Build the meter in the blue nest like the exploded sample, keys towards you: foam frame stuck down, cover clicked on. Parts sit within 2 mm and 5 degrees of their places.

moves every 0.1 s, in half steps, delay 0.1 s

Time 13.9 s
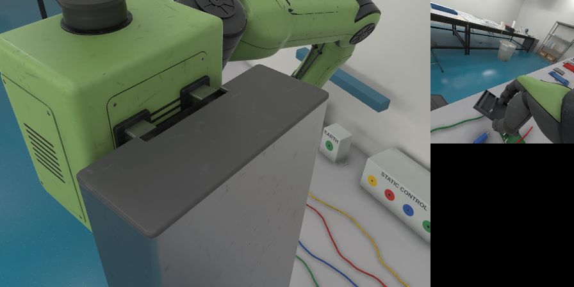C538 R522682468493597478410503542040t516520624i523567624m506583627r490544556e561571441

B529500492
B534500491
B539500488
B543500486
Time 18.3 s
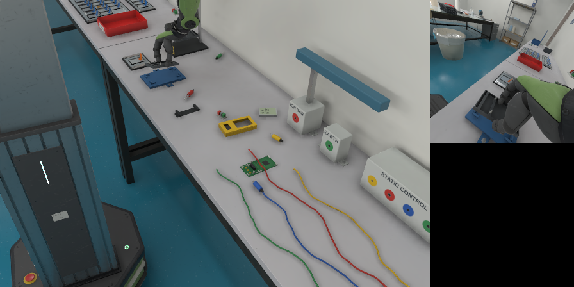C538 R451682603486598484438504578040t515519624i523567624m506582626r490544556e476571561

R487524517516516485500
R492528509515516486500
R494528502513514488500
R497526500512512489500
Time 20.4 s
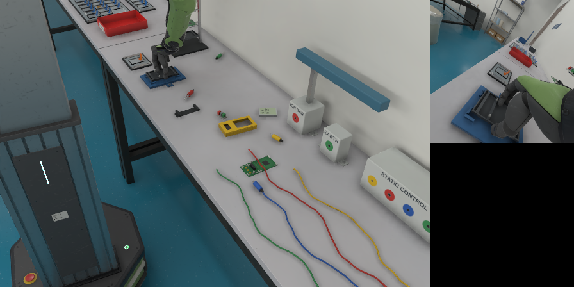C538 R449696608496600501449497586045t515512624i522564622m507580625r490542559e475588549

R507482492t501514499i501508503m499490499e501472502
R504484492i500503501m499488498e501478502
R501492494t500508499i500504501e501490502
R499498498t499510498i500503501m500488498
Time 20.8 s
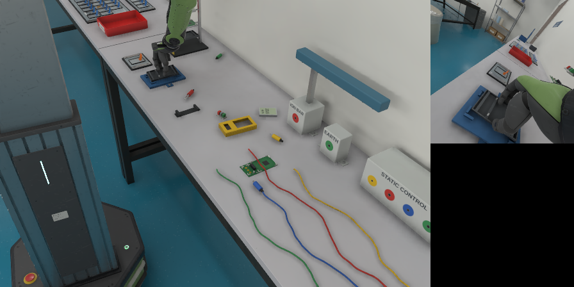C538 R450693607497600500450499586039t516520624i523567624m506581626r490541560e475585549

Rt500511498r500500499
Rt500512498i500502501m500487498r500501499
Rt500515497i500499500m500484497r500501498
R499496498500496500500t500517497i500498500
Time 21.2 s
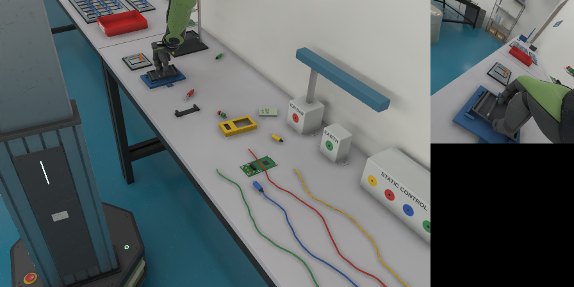C538 R450693607497600499450499586038t516520624i523567624m506581626r490542559e475585549

R499494496499490498500t500519496i500498499m500483496
R499494496499490498500t501521495i500498499m500483496r500500499
Rt501522495i500498500m500482496
Rt501523494i500498500r500501499
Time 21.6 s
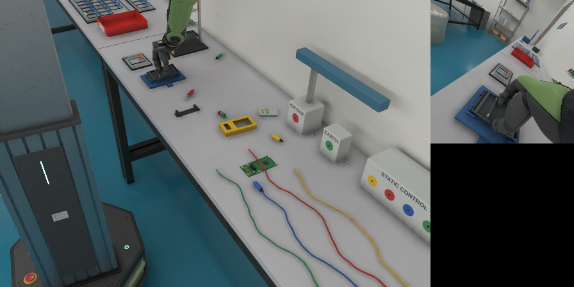C538 R450692606498600499445500584037t516520625i523565623m507580626r490542558e476583550

R500500500
hold
R498502501502500499500
R500504503503500498500
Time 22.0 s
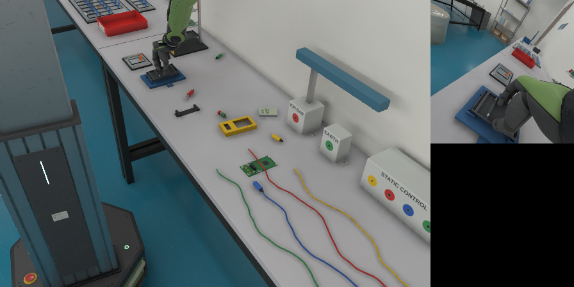C538 R450693606499600499445500584036t516521624i523563623m507581627r490543557e476583550

R500504503503500498500
hold
hold
hold
R499506498
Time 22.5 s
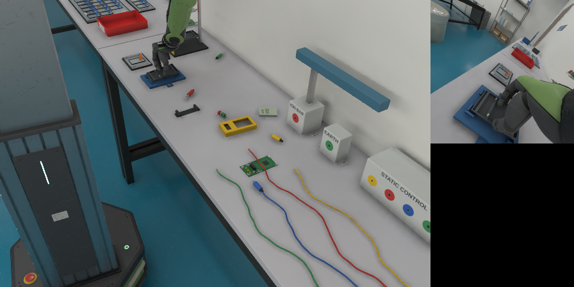C538 R450693606500600501445499584036t516521624i523563623m507581627r490543557e476584549

R499516498e500514500
R500522500e501522502
R500518500e501518502
hold
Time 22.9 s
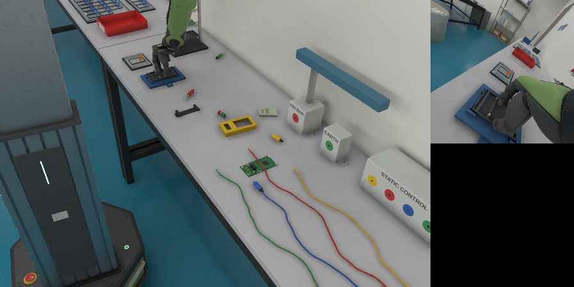C538 R449695606500600500445500584036t515520624i523563623m507580627r490543557e476586551

R503512500
hold
hold
hold
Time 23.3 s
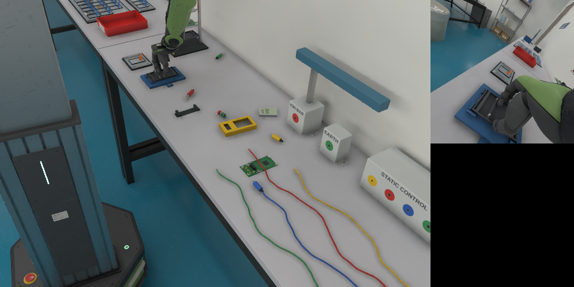C538 R449695606501600499445501584037t515520624i523563623m507580627r490543557e476586551

R504504499e498508484
R504494499e498498484
R502488499m499481495r500500499e496490485
R499488498503500500500e498492491
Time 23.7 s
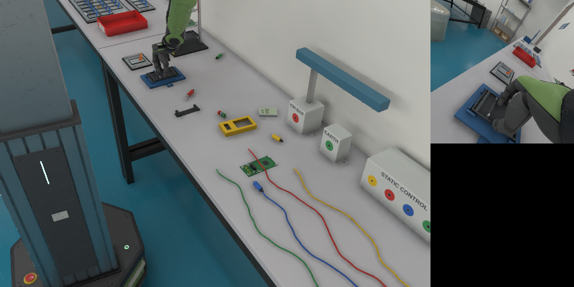C538 R450694607500600500445500584036t516520624i523563623m507580627r490543557e476585550

R499494498
hold
hold
hold
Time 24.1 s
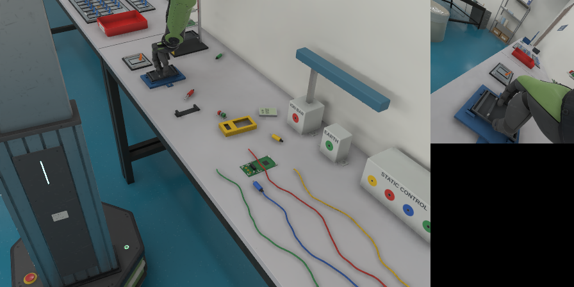C538 R450693606500600501445500584036t516520624i523563623m507580627r490543556e476585549

R500504500
R499514498e500514500
R499522498e500522500
R500518500e500518500
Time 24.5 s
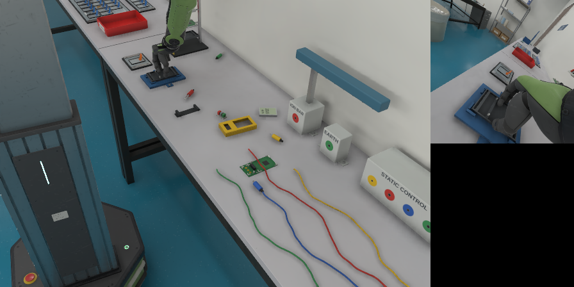C538 R449695606500600500445500584036t515520624i523563623m507580627r490543556e476586550

hold
hold
R503512500
hold
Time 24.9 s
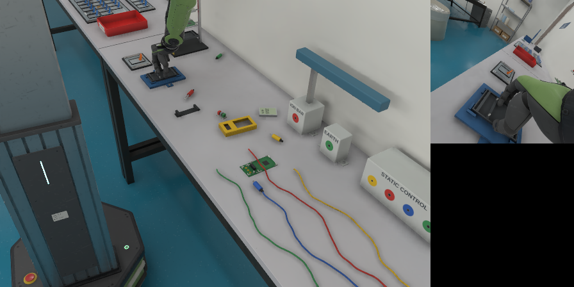C538 R449695606502600499445502584037t515520624i523563623m506580626r490543556e476586551

hold
R504506499501498504500t502520496i500502500m500483496r500500501
R503500500498496504500t501507500i501511502m500493498r500498504
R503498500497496502500t500492501i501520502m500504499r500497507
R502494499495498504500t499487500i501521501m500508498r500499506
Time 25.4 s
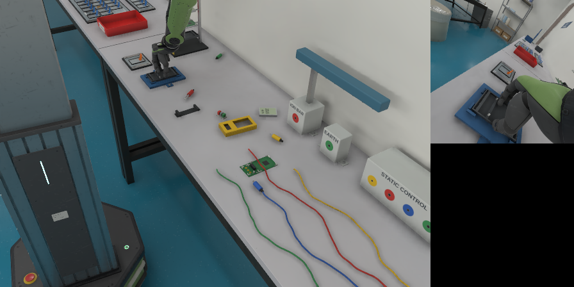C538 R449695607501600497444503583039t516520624i523567624m507580626r490542558e476584554

R503484500490496507500t499484500i501524501m500507499r500499506
R501474504486492511500t499488499i501524500m500504499
R500470507483488517500t500496500i501518499
R501466504485486524500t500501500i500502500m500499500
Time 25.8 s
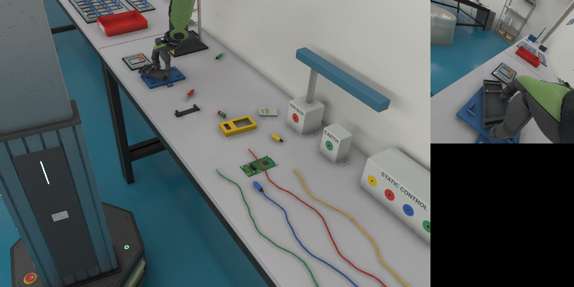C538 R450691606495599489440506580071t515504624i524592625m507589625r490540565e476578562

R504462499486486528500i500495500m500498500
R503460498489488528500i500493500
R502472499493494518500i500496500
hold
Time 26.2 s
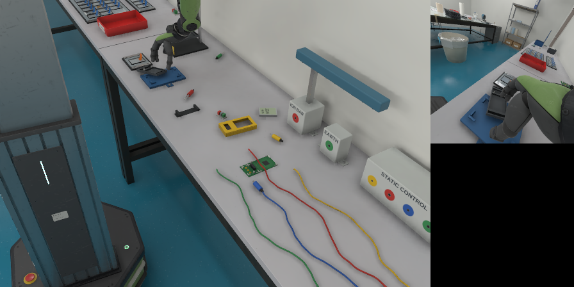C538 R450683606478595479432501573067t515506624i524589625m507588625r490540566e475576566

hold
hold
R499498498
R499488498e500490497
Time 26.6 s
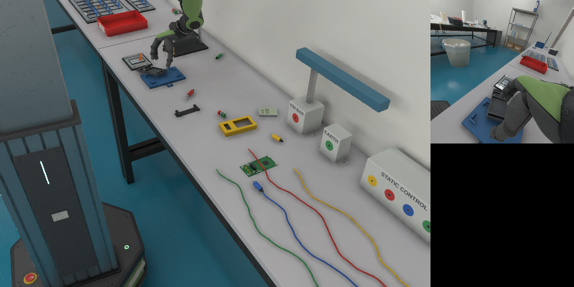C538 R450683606477595478432500573066t515506624i524588625m507587625r490540566e475575566

R500472500e500474497
R500458500e500460500
R499448498e498454501
R499448498e500454500
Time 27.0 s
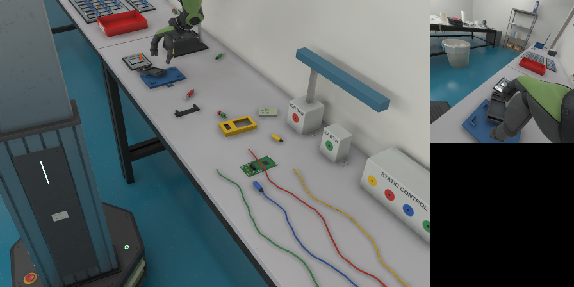C538 R450676606477595478432500573066t515506624i524588625m507587625r490540566e475568566

R499456498e500456497
R499472498502500499500e500472497
hold
R500500500
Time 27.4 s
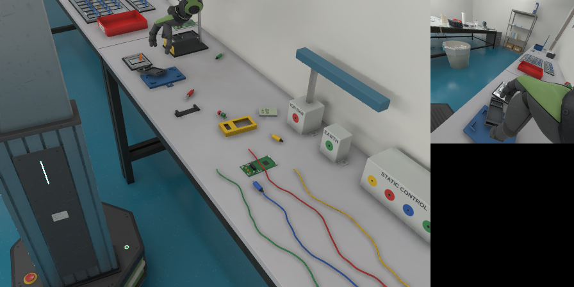C538 R450669606477595479432500573066t515506624i524588625m507587625r490540566e475561566

hold
hold
hold
R492512506500514497500t500497500i500502500m500503500
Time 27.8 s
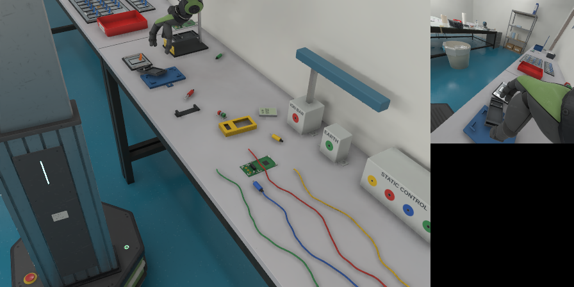C538 R450669606477595479432500573066t515506624i524588625m507587625r490540566e475561566

R484526512501528492500
R481530511503534488500
R481528511503534488500
R480526510505534486500
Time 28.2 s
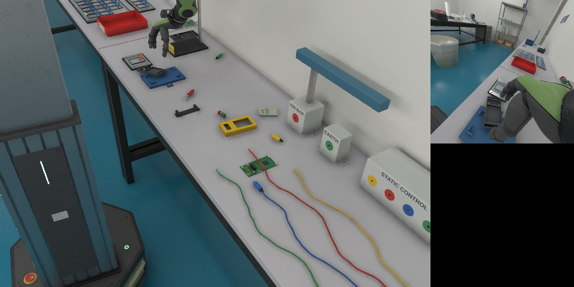C538 R447674608480597484447503585071t515504624i524590625m507590625r490540566e476565561

R482524509505532486500
R483520507505534486500
R483516507503534488500
R485512506503534488500
